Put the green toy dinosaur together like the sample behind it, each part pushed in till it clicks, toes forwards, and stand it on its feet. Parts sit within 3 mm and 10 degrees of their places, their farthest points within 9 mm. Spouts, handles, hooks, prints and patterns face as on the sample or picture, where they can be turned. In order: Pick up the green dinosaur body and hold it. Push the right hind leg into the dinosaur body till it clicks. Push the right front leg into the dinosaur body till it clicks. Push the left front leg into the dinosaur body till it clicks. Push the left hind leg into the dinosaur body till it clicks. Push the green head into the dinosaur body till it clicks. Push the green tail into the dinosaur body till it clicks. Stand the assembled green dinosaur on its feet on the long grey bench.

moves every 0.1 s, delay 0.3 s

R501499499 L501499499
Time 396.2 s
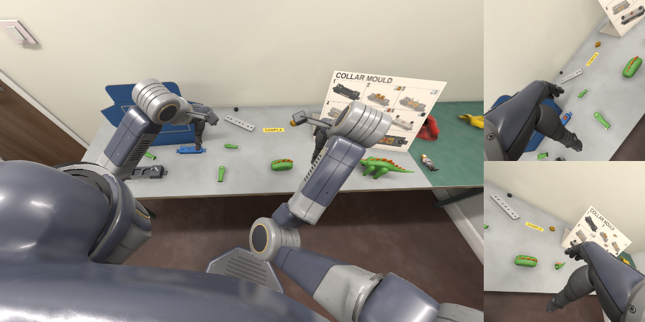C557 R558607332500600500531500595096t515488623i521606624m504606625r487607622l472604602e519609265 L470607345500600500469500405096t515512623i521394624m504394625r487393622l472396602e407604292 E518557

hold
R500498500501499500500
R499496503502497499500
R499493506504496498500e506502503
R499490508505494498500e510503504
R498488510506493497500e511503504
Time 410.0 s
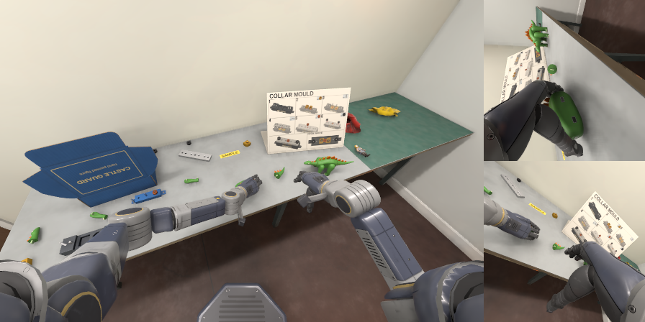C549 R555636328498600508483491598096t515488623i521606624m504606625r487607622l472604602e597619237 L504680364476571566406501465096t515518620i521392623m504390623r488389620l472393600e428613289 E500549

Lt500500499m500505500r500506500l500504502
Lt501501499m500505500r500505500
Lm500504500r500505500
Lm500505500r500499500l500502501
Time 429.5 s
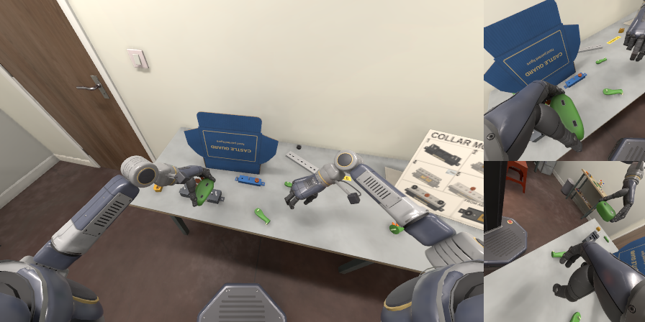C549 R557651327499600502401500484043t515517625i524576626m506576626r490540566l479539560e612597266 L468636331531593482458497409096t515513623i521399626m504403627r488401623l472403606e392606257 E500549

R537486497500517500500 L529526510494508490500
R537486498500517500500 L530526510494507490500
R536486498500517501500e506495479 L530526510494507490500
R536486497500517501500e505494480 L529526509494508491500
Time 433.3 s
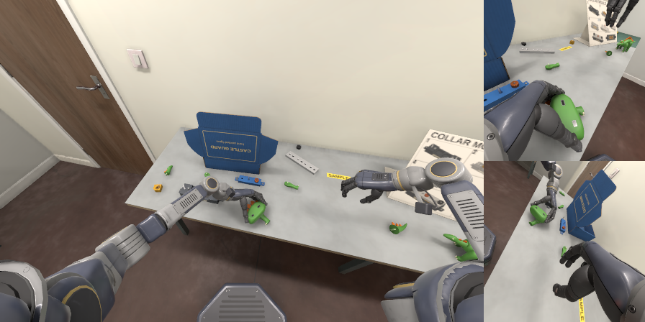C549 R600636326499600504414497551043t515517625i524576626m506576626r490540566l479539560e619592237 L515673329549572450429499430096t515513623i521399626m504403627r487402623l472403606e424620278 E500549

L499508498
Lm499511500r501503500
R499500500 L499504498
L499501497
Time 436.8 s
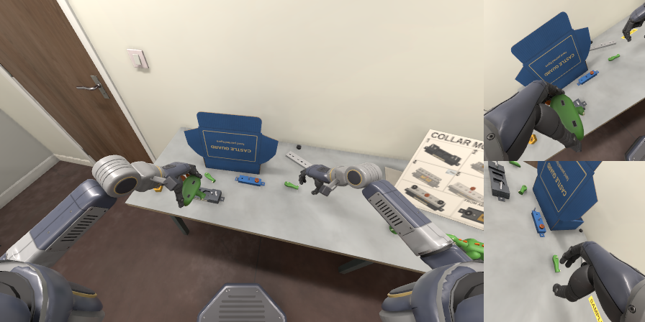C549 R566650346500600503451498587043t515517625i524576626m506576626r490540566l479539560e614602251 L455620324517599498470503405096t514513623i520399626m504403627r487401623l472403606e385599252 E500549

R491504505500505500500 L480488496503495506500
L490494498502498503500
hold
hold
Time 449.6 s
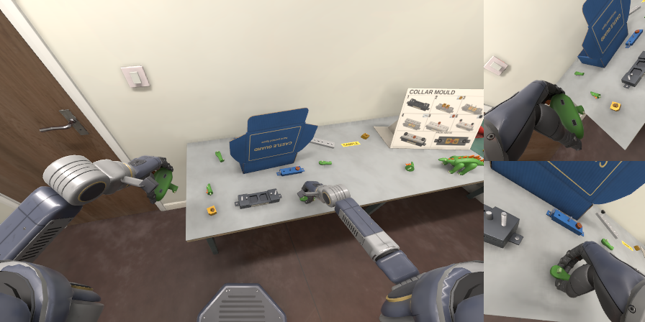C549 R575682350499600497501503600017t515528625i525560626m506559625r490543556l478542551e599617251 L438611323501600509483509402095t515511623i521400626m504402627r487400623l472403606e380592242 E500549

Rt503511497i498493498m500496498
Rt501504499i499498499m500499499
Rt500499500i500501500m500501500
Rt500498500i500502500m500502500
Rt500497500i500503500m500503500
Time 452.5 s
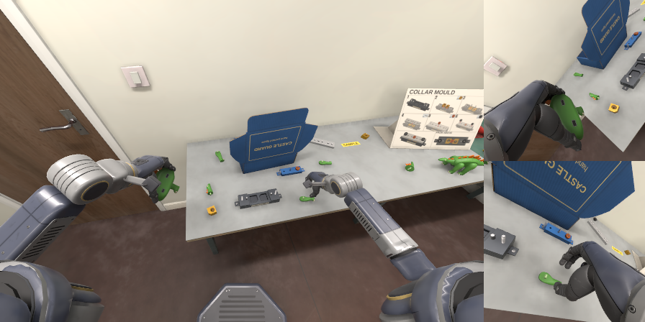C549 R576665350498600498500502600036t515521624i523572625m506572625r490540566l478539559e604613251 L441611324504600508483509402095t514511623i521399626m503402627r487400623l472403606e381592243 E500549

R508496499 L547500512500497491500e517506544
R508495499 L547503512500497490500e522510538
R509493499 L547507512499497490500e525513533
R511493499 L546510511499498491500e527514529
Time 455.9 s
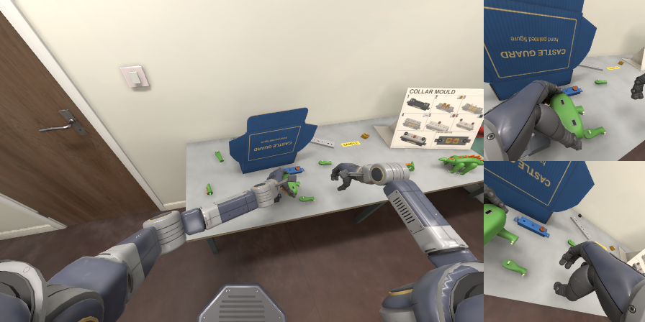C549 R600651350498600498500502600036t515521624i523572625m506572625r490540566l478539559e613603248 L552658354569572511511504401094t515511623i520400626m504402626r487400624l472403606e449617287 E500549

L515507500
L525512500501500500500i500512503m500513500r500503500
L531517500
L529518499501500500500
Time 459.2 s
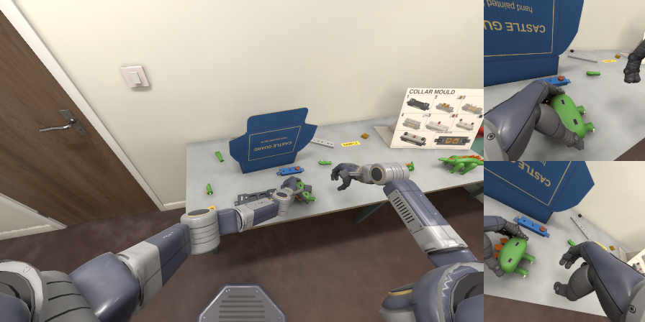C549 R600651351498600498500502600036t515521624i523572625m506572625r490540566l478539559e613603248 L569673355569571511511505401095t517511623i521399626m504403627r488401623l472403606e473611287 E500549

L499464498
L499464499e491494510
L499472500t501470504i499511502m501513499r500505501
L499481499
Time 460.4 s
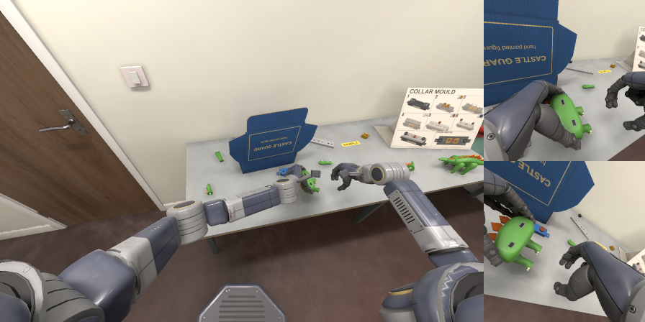C549 R600651350498600498500502600036t515521624i523572625m506572625r490540566l478539559e612603248 L569652355569572512511505401094t514510624i521401626m504401627r487399623l472403606e464610292 E500549

Rt500471498i498527498m498525501r496539554l497524546
Rt500478497i498518497m498524499r497565542l492558541
Rm498515497r499550518l492563518 Lt502471504m500514499
Ri499504499m499508498r501528501l496541499
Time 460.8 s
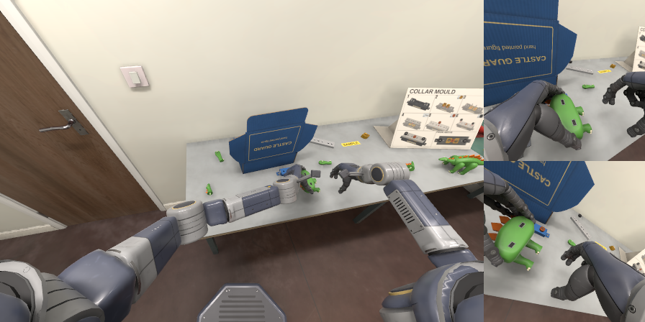C549 R600651350498600498500502600071t515504626i523593628m506587627r490541593l480536574e612603248 L569652355569572512511505401094t514510624i521400626m504401627r487399623l472403606e464610292 E500549

Rr501513498l500517493
Rl500507497
R498499499t500503501i500498501m500497500r500503499l500501499 L498498499
R492498499498502502500 L492497499498499498500
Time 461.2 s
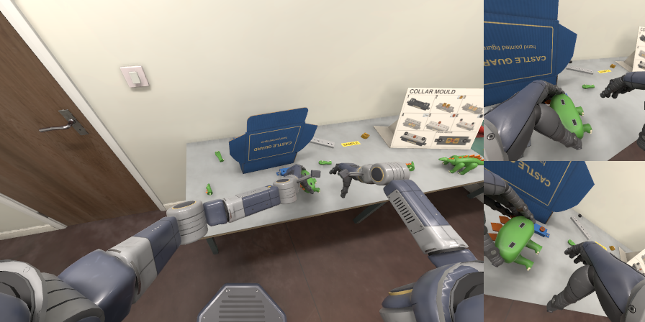C549 R600651350498600498500502600096t515488623i521606624m504606625r487599623l472600605e612603248 L569652355569572512511505401094t516510624i520400626m504402626r487400623l472403606e464610292 E500549

R485498500496505504500 L484495499495497496500
R476497501494508507500l501498501e499497516 L474493501492494493500
R469496501491510509500 L467491501490493490500
R466495502490510510500 L464490500489493489500t499470504e470511492
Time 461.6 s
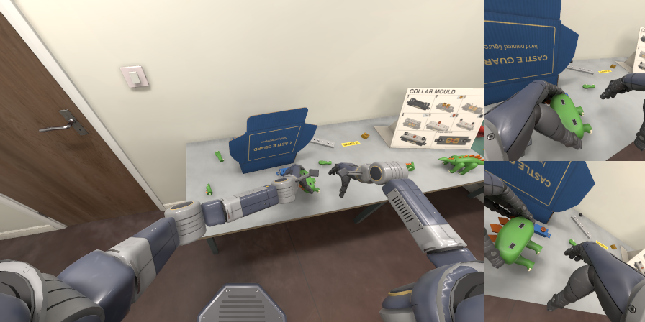C549 R598651350496600496502504600096t515490624i521603625m504604625r488604622l472602603e612603248 L567651355570571511512503401094t516510624i520400626m504402626r487400623l472403606e462611292 E500549

R466496502491511511500 L463490500488493489500
R466496502491511511500 L464490500488493490500
R465496502490511511500 L464491500488493490500
R465496501490511511500 L463492500488492489500
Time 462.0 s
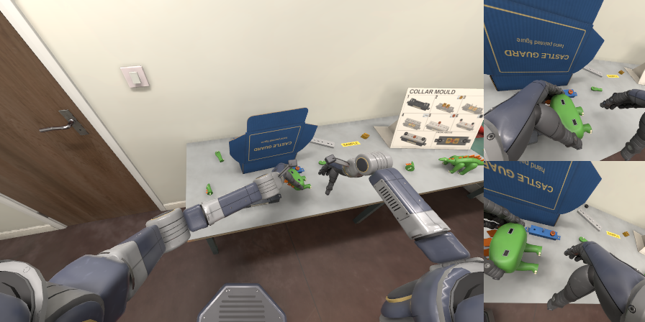C549 R584649351480597485515519597096t515491624i521603625m504603625r488604622l473600604e611602256 L553647355579561508522485404094t516510624i520400626m504402626r487400623l472403606e451616288 E500549

R466497501490511511500e492499520 L463494500488492489500e479509484
R466497501490511511500e492499519 L463494500489493489500e480507485
R466496501491511510500e489501518 L463495500488493489500t498471504
R465497501491511510500e488503516 L464496500488492489500
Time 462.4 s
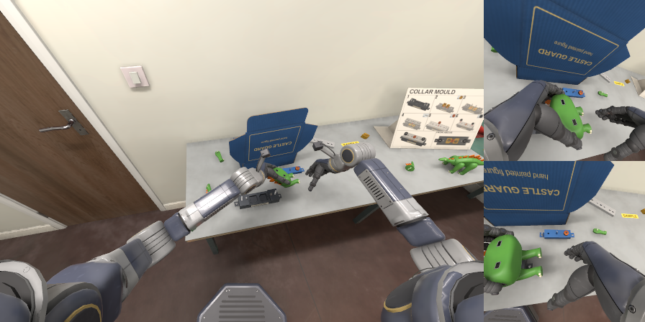C549 R568648352461589475527537589096t515491624i521603625m504603625r488604622l473600604e607603265 L537644356587549508529463412094t515510624i520400626m504402626r487400623l472403606e440621281 E500549

R465497501490511511500 L464496499488492490500
R466497501490512511500 L464496499488493490500
R466497501491512511500 L464496500488493489500
R465497500491511511500 L464497500488493489500
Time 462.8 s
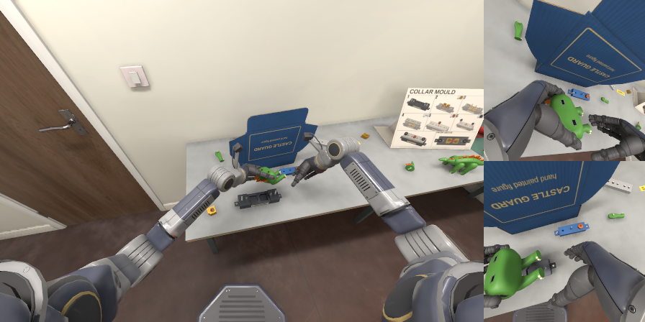C549 R553646352443577471534554577096t515491624i521603625m504603625r488604622l473600604e603603272 L522641356593536511531443424094t514510624i520400626m504401626r487400623l472403606e433625273 E500549

R465497500490511510500e487503511 L464498499488493489500
R466498500490511510500e487503510 L464499499489492489500
R466498500491511511500e486505508 L465499499488492490500
R466497500491511511500 L465499499488493490500
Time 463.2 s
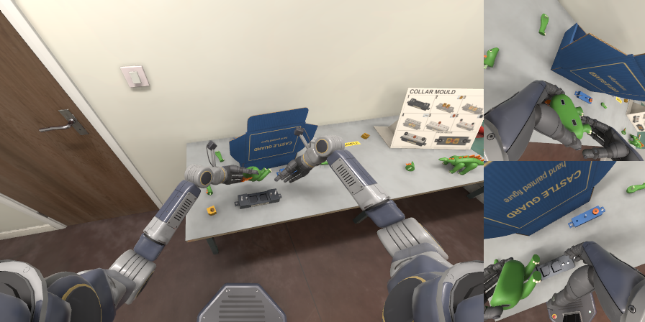C549 R537645353426561473536571561096t515491624i521603625m504603625r488604622l473600604e597606278 L506639357596522516528425440094t514510624i520400626m504401626r487399623l472403606e430628264 E500549

R466497500490511511500 L464499500488493489500
R465498500490511511500 L464501500488492489500
R465498500491512511500 L465502499488492490500e494500495
R465498499491512511500 L466503498488493490500e493499497
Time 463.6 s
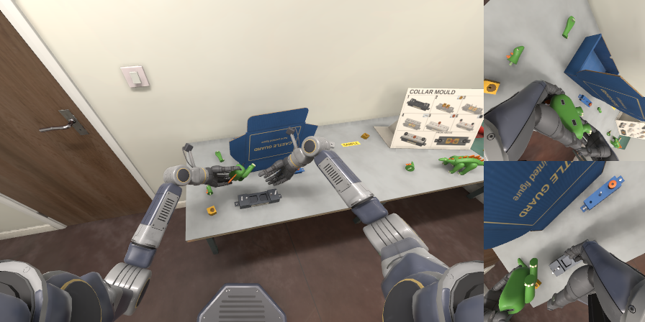C549 R521643354413544478532584543096t515491624i521603625m504603625r488604622l473600604e591608281 L490639357596510525520412458094t514510624i520400626m504401626r487399623l472403606e429629258 E500549

R465497499491511511500 L465503499489493489500e494499498
R466497499490511510500 L466503499489493489500
R466497499490511510500 L470502499489493491500
R466498499491511511500e486506501 L477501499492495493500
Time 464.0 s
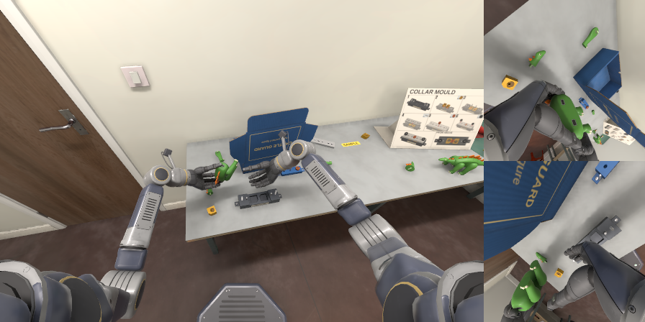C549 R505642355404526490523594525096t515491624i521603625m504603625r488604622l473600604e584612282 L475640357594500535509403477094t514510624i520400626m504401626r487399623l472403606e428630255 E500549

R469498499492510510500 L485501499495497495500
R476498498494508507500 L493500499
R485498499496505505500
R494499499498502503500
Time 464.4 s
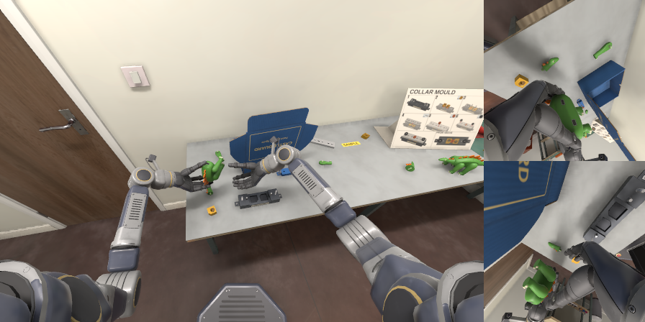C549 R490640355401510503510599507096t515491624i521603625m504603625r488604622l473600604e577615283 L463641358590494544497400491094t514510624i520400626m504401626r487399623l472403606e426629255 E500549

R499499499
hold
L501499499
hold
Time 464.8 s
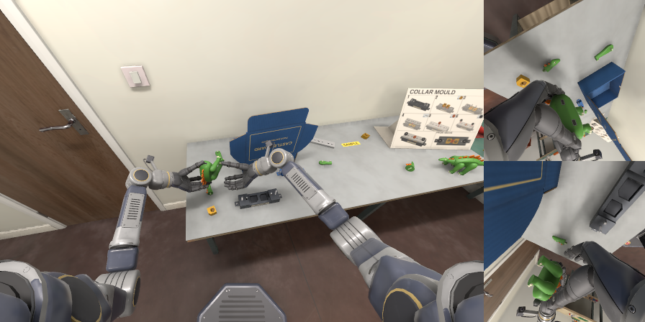C549 R484640355401504509504600501096t515491624i521603625m504603625r488604622l473600604e574617283 L461641358589493545496400492094t514510624i520400626m504401626r487399623l472403606e426629255 E500549

hold
L502499499
R502500499
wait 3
R495499499500501500500
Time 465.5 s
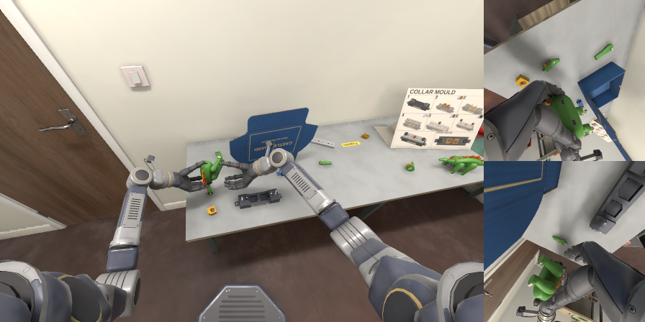C549 R484640355400504509504600502096t515491624i521603625m504603625r488604622l473600604e574617282 L462641358589493545497400492094t514510624i520400626m504401626r487399623l472403606e426629255 E500549

R490499499499502500500
R485499500
R483499501499501500500
R484500500
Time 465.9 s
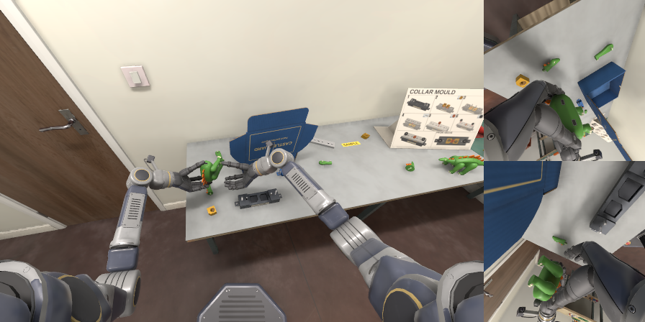C549 R483640356401504510504600502096t515491624i521603625m504603625r488604622l473600604e573617283 L462641358589493545497400492094t514510624i520400626m504401626r487399623l472403606e426629255 E500549

R486500500
R490499500
R494499500
R497499499 L501499499
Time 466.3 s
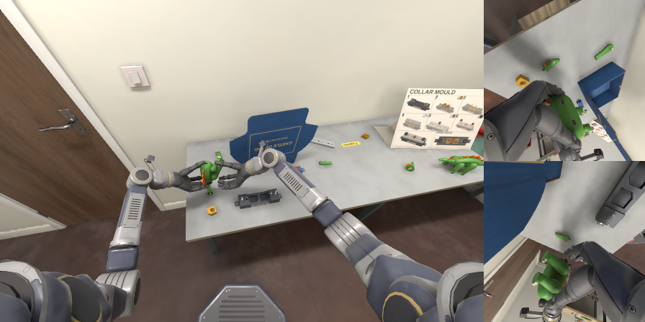C549 R476640356401504511504600500096t515491624i521603625m504603625r488604622l473600604e570616285 L462641358589493545497400492094t514510624i520400626m504401626r487399623l472403606e426629255 E500549

hold
hold
hold
Rt500506500i500495500m500495500r500495500l499501500
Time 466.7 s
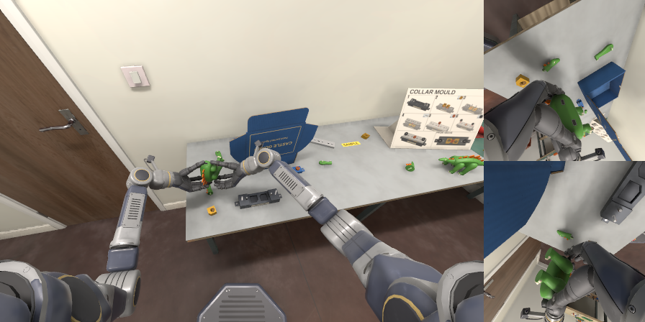C549 R473640357401504511504600500096t515491624i521603625m504603625r488604622l473600604e568616287 L462641358589493545497400492094t514510624i520400626m504401626r487399623l472403606e426629255 E500549

Lt501471504i501513503
Rt500506500i500495500m500495500r500495500
Rt500505500i500495500m500495500r500495500l500498501
Rt500506500i500495500m500495500r500495500l501497502
Rt500506500i500495500m500495500r500495500
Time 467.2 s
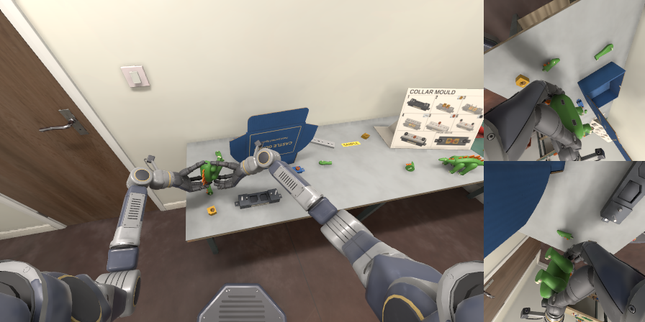C549 R473640357401504511504600500087t515496624i521598625m504599625r488600622l472601604e568616287 L462641358589493545497400492095t515510624i521399626m504401626r487399623l472403606e426629255 E500549

Rt500506500i500495500m500495500r500495500l500497501 Li499516503
Rt500501500i500494500m500495500r500495500l500495502
Ri500494500m500495500r500495500l500495502
Ri500494500m500495500r500495500l500494502
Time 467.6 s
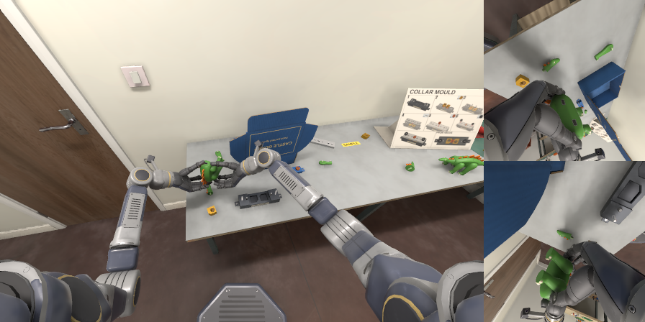C549 R473640357401504511504600500077t515501624i521593625m504594625r488594621l473597606e568616287 L462641358589493545497400492095t515510624i522399626m504402626r487400623l472403606e426629255 E500549

Ri500494500m500501500r500495500l499495501
R500499499i500494500m500501500r500495500l499497500
Rt500502500i500499500m500499500l499500499
Rt500510501i500495501m500497500l499502498
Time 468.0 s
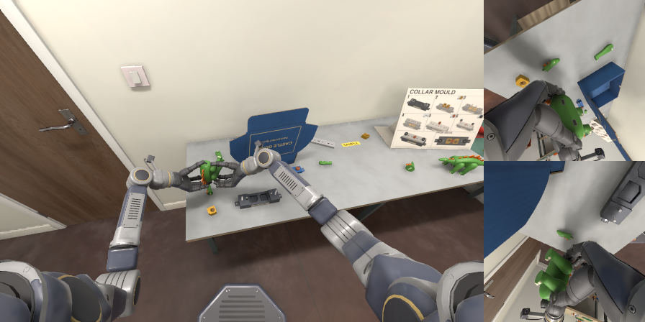C549 R473640357401504511504600500074t515501624i521589625m504591625r488588621l473588610e568616287 L462641358589493545496400492095t515511624i522400626m504402626r487400623l472403606e426629255 E500549

hold
Rm500497500
Ri500493500
Rt500507500
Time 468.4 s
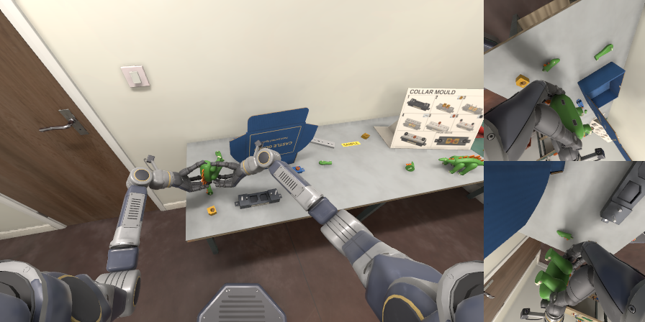C549 R473640357401504511504600500072t515503624i521589625m504591625r488584621l473584610e568616287 L462641358589493545497400492095t515511624i522400626m504402626r487400623l472403606e426629255 E500549

hold
hold
Lt499470504i498515503m501513500
R501499498
hold
R501499499
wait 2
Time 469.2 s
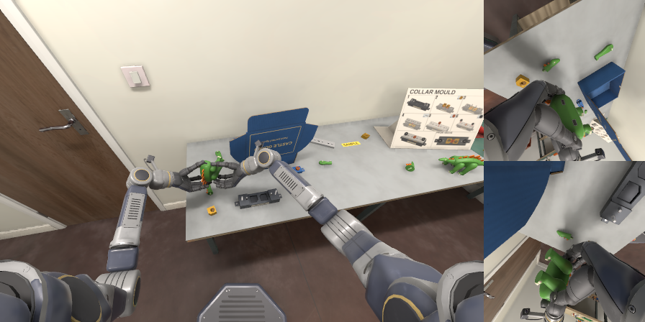C549 R473640356401504511504600500071t515503624i521588625m504591625r488584621l472586609e568616286 L462641358589494545497400492095t515511624i521399626m504402626r487400623l472403606e426629255 E500549

hold
Lt499485503i499508502m501506500r500502500
Lt500499500i500499500m500500501r500500501
Lt500501499m500498500r500498500l500499499
Rt501509500m500497500 Lt500502499i500497499m500497500r500497499l500497499
Rt501510500i499493500m500496500 Lt500504498i500496498m500496500r500496498l500496498
Rt501511500i499492500 Lt500508495i500487494m500488495r500491496l499490495
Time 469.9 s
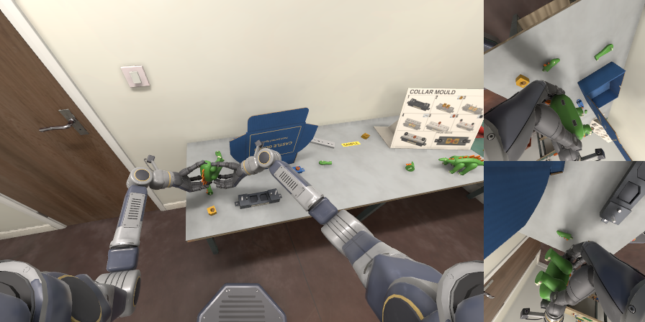C549 R473640357401504511504600500071t515503624i521588625m504591625r488584621l472586609e568616287 L462641358589494545497400492096t515512623i521398626m504401627r487399623l472403606e426629255 E500549

Rt500512500i499491500m500495500r500499500l500499500 Lt500506497i500489494r500491496l500487492
Rt500514500i500490500 Li499488492m500491495r500492496
Lt501501500i500494496
Rt500516500i500489500m501494500 L500500499500499500500i500499498l499496497
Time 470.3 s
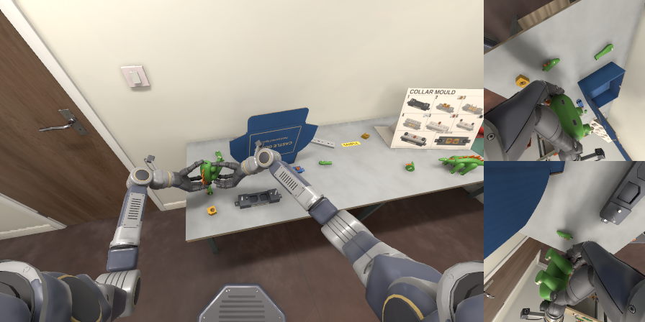C549 R473640357401504511504600500070t515504624i521588625m504591625r488584621l472586609e568616287 L462641358589493545497400492096t515518620i521393624m504393625r487393621l472398604e426629255 E500549

L499500498t500500499r500499499
Rt501518499i499487499m501492499 L496500496t499500500m500499500
L490500493l499497498
Rt501520499i499486499 L483500490
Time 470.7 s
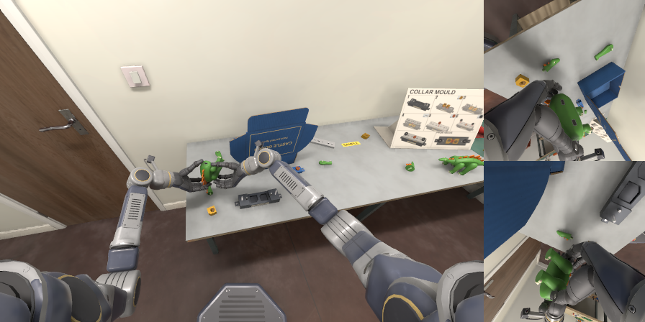C549 R473640357401504511504600500070t515505624i521588625m504591626r488583622l472585609e568616286 L462641358589493545497400492096t516519619i521386619m504387621r487387618l473392599e426629255 E500549

L477500488
Rt501523498i499485499m500491499 L473501485
L474502486r501499500
L480501489
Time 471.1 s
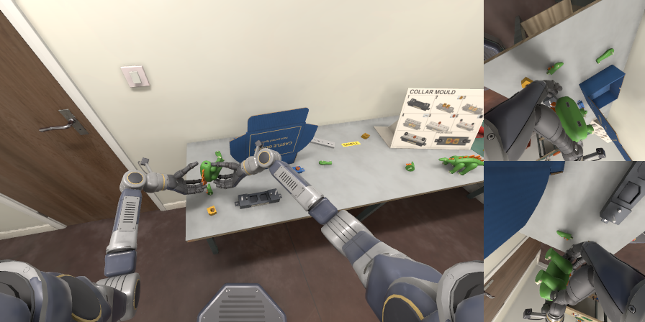C549 R473640357401504511504600500069t515505624i521588625m504591625r488583622l472584609e568616286 L456641355589493545497400492096t515519619i521387619m504386621r487386617l472389598e426629253 E500549

L489500493
L496499497
hold
L501499499
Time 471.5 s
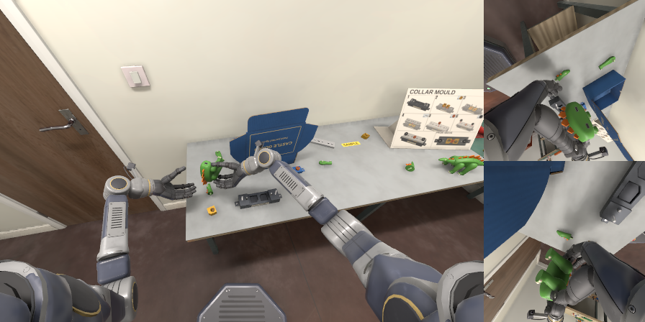C549 R473640357401504511504600500069t515505624i521588625m504591625r488583622l472584609e569616287 L446642350589493545496400492096t515519619i521387619m504386621r488385617l472389597e426630250 E500549

hold
R502499497501499500500 L501499499500501501500
R504498494501496499500 L500499498501501501500
R507497490501491497500 L500498498502502502500
R509495486502486495500e507490509 L500496498502503503500
